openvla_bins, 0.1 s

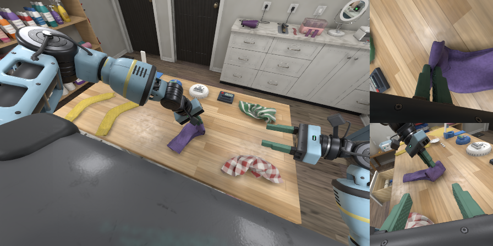R 280 40 437, -80 -18 58, 54 -65 53, 68. L 65 -5 596, 52 41 75, -82 49 30, 6. Base. Head 22 52. Camera 1385, 0 -62 -79

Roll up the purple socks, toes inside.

128 128 128 128 128 128 158 124 129 129 131 134 121 17 128 128 128 128 128
